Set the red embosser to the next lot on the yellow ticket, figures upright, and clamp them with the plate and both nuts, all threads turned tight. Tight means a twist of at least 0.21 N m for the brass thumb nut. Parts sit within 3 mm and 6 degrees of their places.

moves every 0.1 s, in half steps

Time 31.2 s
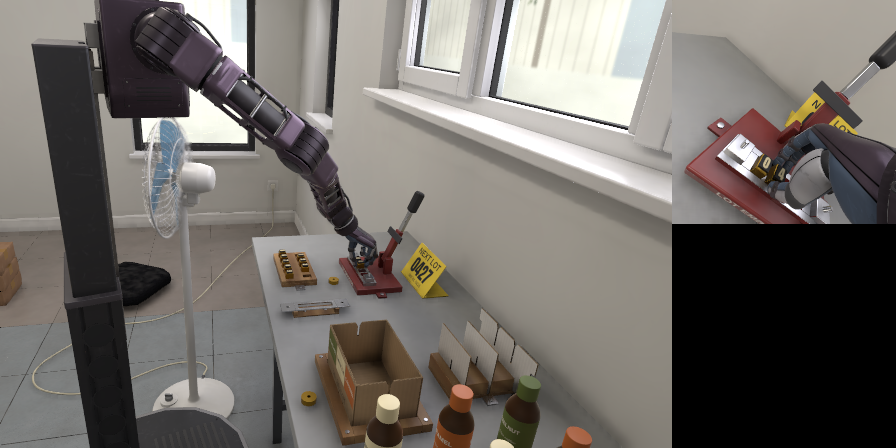C521 R526642539500600500598500519015t512524604i520551605m505552605r491536547l482535543e485553487

hold
R497498501
hold
hold
Rt500506498i500497499m500498499
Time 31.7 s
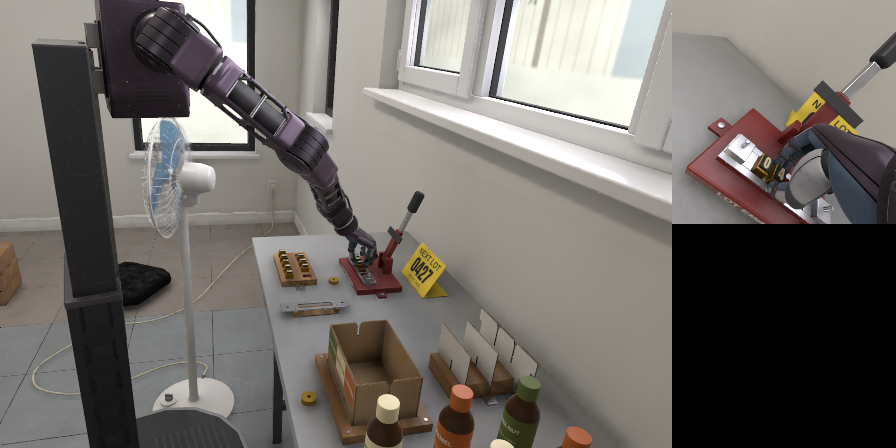C521 R526642539500600500598500519016t512524604i520551605m505552605r491536547l482535543e485553487

Rt500501500i500499500m500499500
Rt500498500i500502500m500502500
R497496501t500496500i500504500m500504500
R497484501t501493500i500510500m500508500r500500501l500500501
R496470500t501495500r500499504l501498502
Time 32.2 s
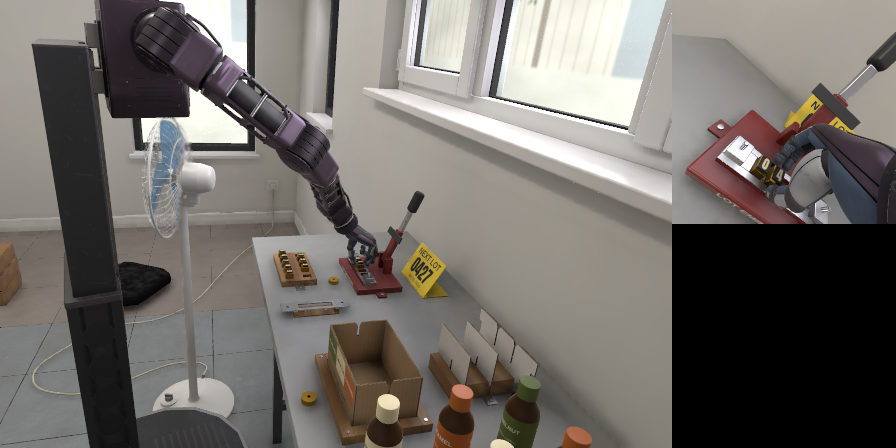C521 R526640539500600500598500519028t512518604i520558606m505559605r491536548l481535543e486552486

R487462501t501498500i500505499r500499503l501498504
R471464503500498500500r500499505l500499503e518478477
R444476505r500499504l500500502e510488480
R422490506498496499500r500499504l500500501e500502485
R399498508r500500502l500500501e492514488
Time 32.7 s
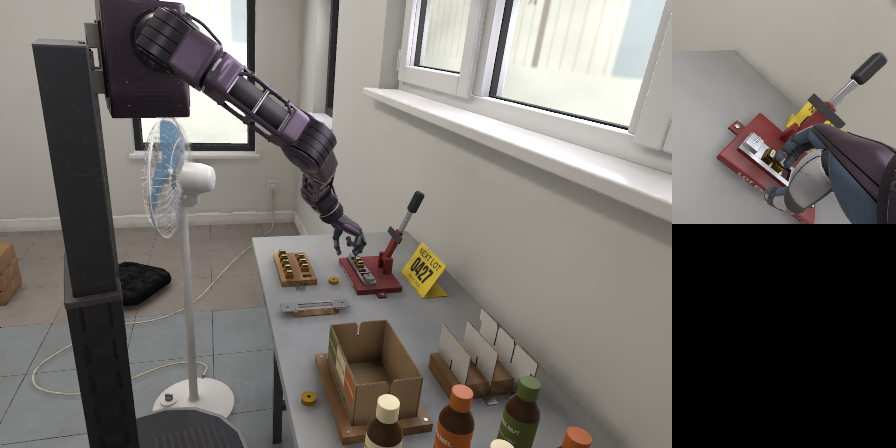C521 R513634540500600500598500521031t512517604i520561605m505561605r491534554l482533547e489549481

R388500508500496500500r500500502l500500501e488520493
R390500508500496500500l501500501e484522498
R399502508500496500500l501500501e481524503
R419508507500496500500l501500501
R441518506l500500502
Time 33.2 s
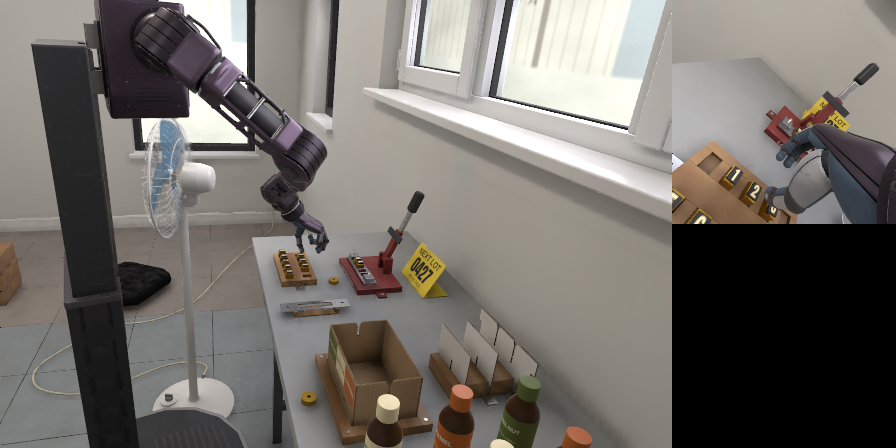C521 R490634542501600500597499524031t512517604i520561605m505561605r491534556l482533549e484555481

R464532504
R484542502
R493538501
R497528501
R499514502
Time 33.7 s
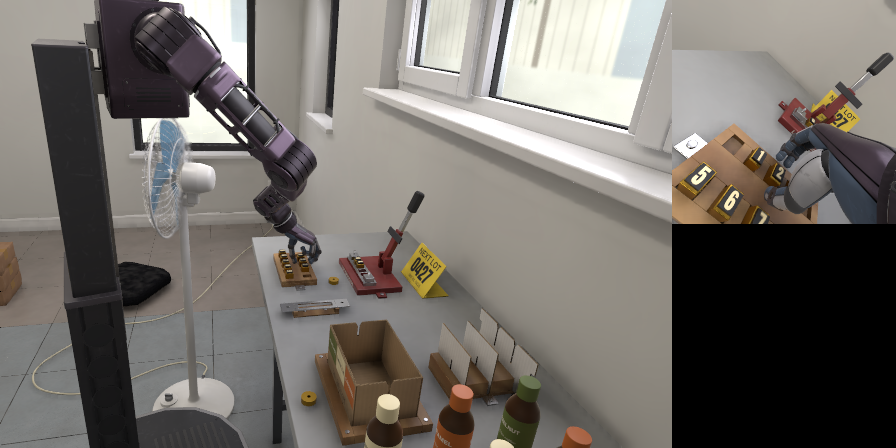C521 R486643542500600500597500524031t512517604i520561605m505561605r491534556l482533550e479560483

hold
hold
R497500501
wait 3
Rt500504500i500497500m500495500
hold
Rt500504500i500497500m500495500
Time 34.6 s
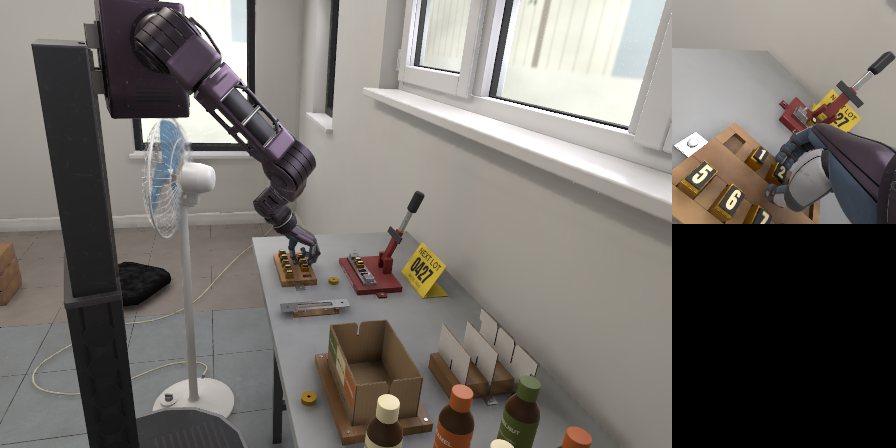C521 R486644542500600500597500524025t513520604i520558605m505557605r491534556l482533550e479561483

Rt500504500i500497500m500495500
R499498502i500497500m500495500
Rt500503500i500497501m500495500
Rt500503501i500497501m500499500
Rt500499500i500496500
